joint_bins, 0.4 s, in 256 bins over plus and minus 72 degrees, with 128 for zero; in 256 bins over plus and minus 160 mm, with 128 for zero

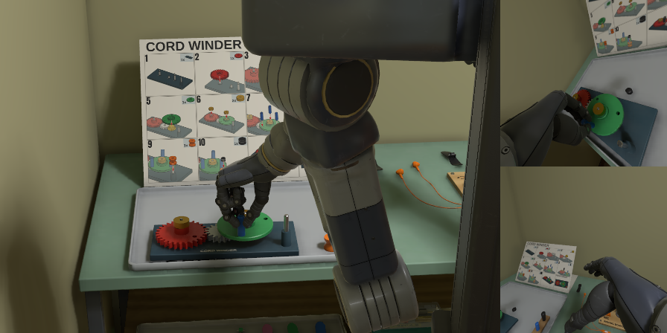R joints -4 33 -1 100 38 -73 12, 566 -15 1089, 16 68 -71, 92 15 35, 96, tips 15 -12 123, 21 106 124, 4 106 125, -13 107 122, -28 104 102. L joints -50 17 65 105 -47 -83 44, 429 351 873, 1 8 -100, -36 -93 -8, 0, tips 16 -39 123, 24 -54 126, 5 -54 125, -10 -43 56, -22 -42 51. Torso joints 612. Base. Camera -781 150 1499, 91 14 -40, 15 -99 -1

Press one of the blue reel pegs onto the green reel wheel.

128 128 128 129 128 128 128 255 128 128 128 128 128 128 128 128 128 128 128 128 128 128 128 130 131 126 130 126 126 124 0 128 131 129 128 126 129 128 127 129 128 128 128 128 128 128 128 128 128 128
